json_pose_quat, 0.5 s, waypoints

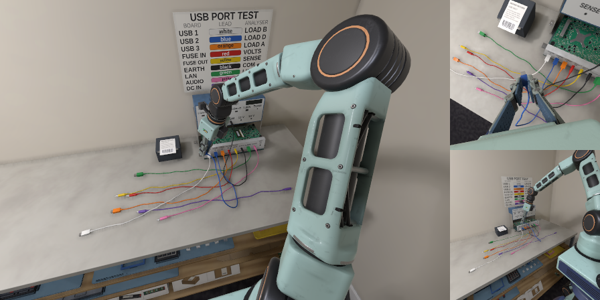R 582 55 1038, 26 23 -94, 65 -76 -1, 15. Base. Camera 1 115 1555, 72 -18 -67, -24 -97 0
{"arm": {"position": [0.582, 0.055, 1.038], "rotation": [0.067, -0.923, -0.341, -0.163], "gripper": 0.015}, "base": [0.000, 0.000, 0.000]}

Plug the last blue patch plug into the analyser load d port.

{"arm": {"position": [0.700, -0.094, 1.089], "rotation": [0.018, -0.981, -0.090, -0.173], "gripper": 0.000}}
